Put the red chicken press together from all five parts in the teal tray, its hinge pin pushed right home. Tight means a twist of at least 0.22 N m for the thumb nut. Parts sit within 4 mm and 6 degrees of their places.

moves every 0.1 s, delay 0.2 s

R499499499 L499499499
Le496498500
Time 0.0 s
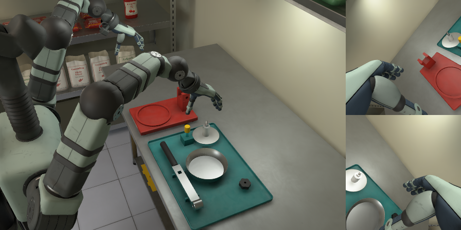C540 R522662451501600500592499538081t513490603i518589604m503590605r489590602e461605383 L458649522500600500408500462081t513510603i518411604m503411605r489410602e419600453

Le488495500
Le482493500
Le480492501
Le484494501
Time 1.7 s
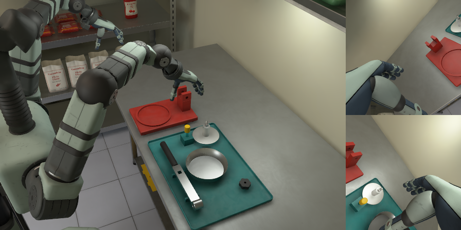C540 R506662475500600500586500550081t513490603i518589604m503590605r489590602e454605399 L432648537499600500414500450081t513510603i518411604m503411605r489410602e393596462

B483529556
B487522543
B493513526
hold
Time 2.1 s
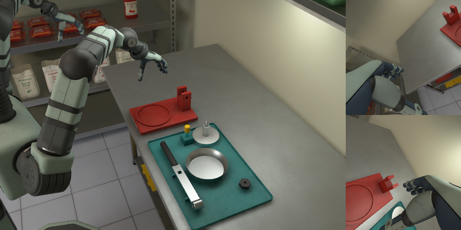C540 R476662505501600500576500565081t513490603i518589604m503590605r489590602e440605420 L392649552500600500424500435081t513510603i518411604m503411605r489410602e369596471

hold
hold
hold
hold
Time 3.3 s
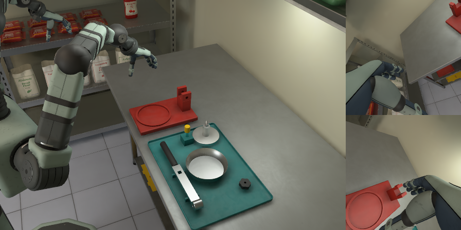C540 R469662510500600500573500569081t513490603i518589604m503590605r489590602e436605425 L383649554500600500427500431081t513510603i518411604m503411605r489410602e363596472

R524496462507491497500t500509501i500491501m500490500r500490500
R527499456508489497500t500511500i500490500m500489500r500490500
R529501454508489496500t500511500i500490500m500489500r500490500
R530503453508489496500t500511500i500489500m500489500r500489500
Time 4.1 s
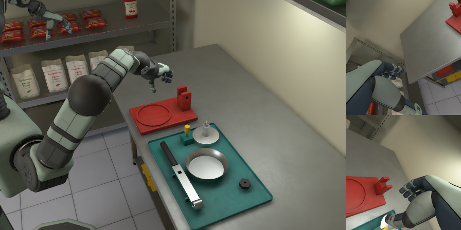C540 R490662480507597523550477583042t513512605i518566606m503567605r490567602e458609378 L383649554500600500427500431081t513510603i518411604m503411605r489410602e363596472

R529513453508489497500t499500500i500498500m500499500e528566442
R528515455508489497500i500499500m500498500e520570451
R527517455508489496500t500499500i500499500e513573459
R526519457508489496500i500499500e506569468
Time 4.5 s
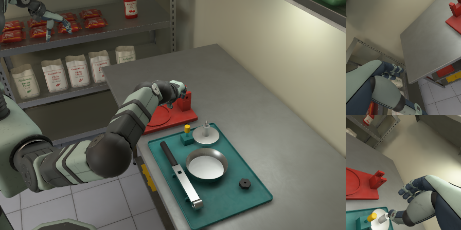C540 R502667461507593536534464587037t512515604i518564605m503565605r490564602e469635354 L383649553500600500427500431081t513510603i518411604m503411605r489410602e363596473

R525522457508489497500i500501500e500560477
R524525460507490497500i500501500e497547483
R523528461507490497500
R521533464506491497500
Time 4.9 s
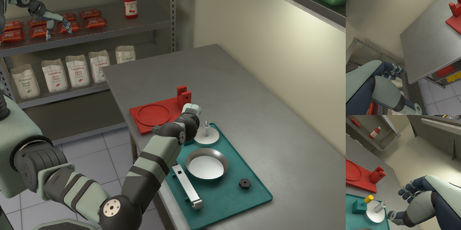C540 R514675444505588548519452586036t512515604i518564605m503564605r490564602e470661343 L384648553500600500427500431081t513510603i518411604m503411605r489410602e363596473

R519536468506492497500
R516541474505493497500
R512544479504495498500
R508543485502497499500
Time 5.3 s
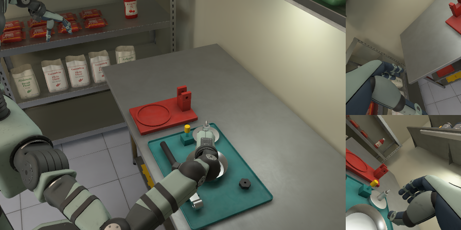C540 R523690430502583556506444582036t512515604i518564605m503564605r490564602e468669340 L383648553500600500427500431081t513510603i518411604m503411605r489410602e363596473

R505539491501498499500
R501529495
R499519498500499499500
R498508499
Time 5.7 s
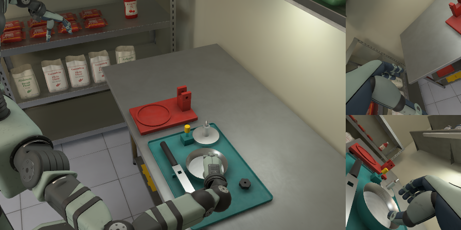C540 R527708424500581559501441581036t512515604i518564605m503564605r490564602e469669341 L383648553500600500427500431081t513510603i518411604m503411605r489410602e363596473

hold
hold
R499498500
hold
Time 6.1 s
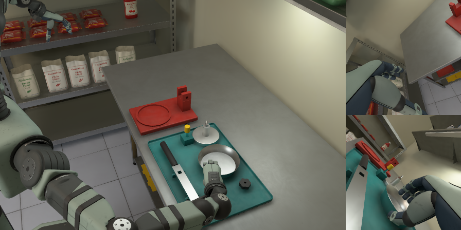C540 R527711424500581559500441581036t512515604i518564605m503564605r490564602e469668342 L383648553500600500427500431081t513510603i518411604m503411605r489410602e363596473

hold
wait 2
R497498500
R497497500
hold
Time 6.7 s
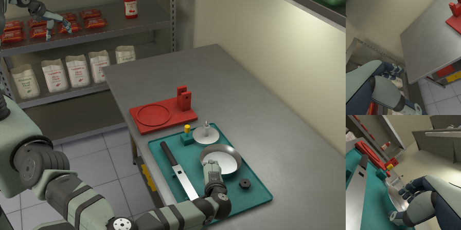C540 R527711424500581559500441581036t512515604i518564605m503564605r490564602e469668342 L383648553500600500427500431081t513510603i518411604m503411605r489410602e363596473

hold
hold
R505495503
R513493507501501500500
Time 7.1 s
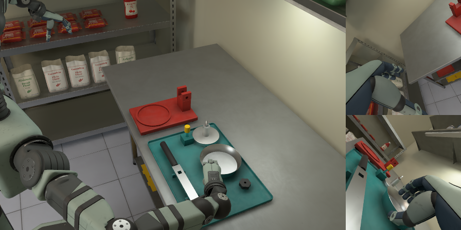C540 R527711424500581559500441581036t512515604i518564605m503564605r490564602e469669341 L383648553500600500427500431081t513510603i518411604m503411605r489410602e363596473

R521494511
R523499513
R519503512501499499500
R514505508
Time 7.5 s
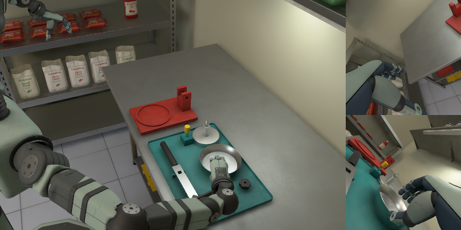C540 R535709428501580559501441580036t512515604i518564605m503564605r490564602e476663351 L383648553500600500427500431081t513510603i518411604m503411605r489410602e363596473

R507503504
hold
hold
R498499500
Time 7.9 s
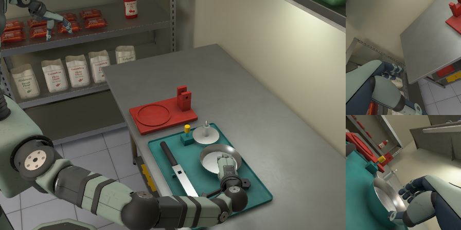C540 R539711430501580560500440580036t512515604i518564605m503564605r490564602e479665357 L384648553499600500427500431081t513510603i518411604m503411605r489410602e363596473

hold
Rt500501500i500498500m500499500r500498500
R498501500t500505500i500495500m500496500r500495500
R498505500i500495500m500496500r500495500
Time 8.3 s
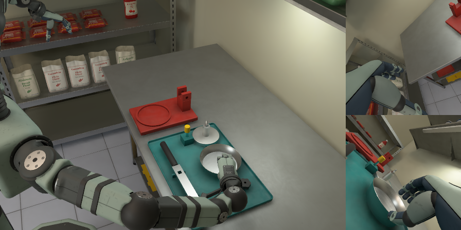C540 R539711430501580560500440580036t512515604i518563605m503564605r490564602e479665357 L383648553500600500427500431081t513510603i518411604m503411605r489410602e363596473

R498509501t500504500i500495500m500496500r500495500
R498512502t500504500i500495500m500496500r500495500
R498515502t500504500i500495500m500496500r500495500
R499515502t500504500i500495500m500496500r500495500
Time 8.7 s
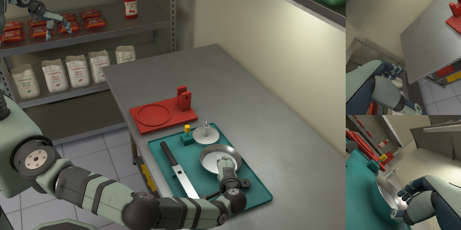C540 R539715430501580560500440580025t512520604i518557605m503558605r490557602e480667358 L383648553500600500427500431081t513510603i518411604m503411605r489410602e363596473

R498512502t500504500i500495500m500496500r500495500
R498507502t500504500i500495500m500496500r500495500
R498503501t500504500i500494500m500496500r500494500
Rt500504500i500494500m500496500r500494500
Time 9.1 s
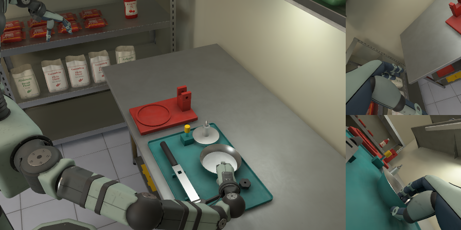C540 R539720431501580560500440580015t512525604i518551606m504553605r490551602e481671360 L384648553499600500427500431081t513510603i518411604m503411605r489410602e363596473

Rt500505500i500499499m500496500r500500499
Rt500505500m500495500
Rt500505500m500495500
Rt500505500i500501500m500495500
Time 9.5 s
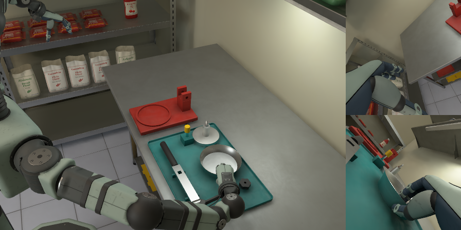C540 R539721431501580560500440580006t513530605i518548605m504548605r490549602e481671360 L383648553500600500427500431081t513510603i518411604m503411605r489410602e363596472

Rt500505500m500495500
Rt500506498i500498499m500499499
Rt502517492i499491497m500496497r500499500
Rt504527485i499485494m501492495r500497499
Rt504527484i499484493m501490495
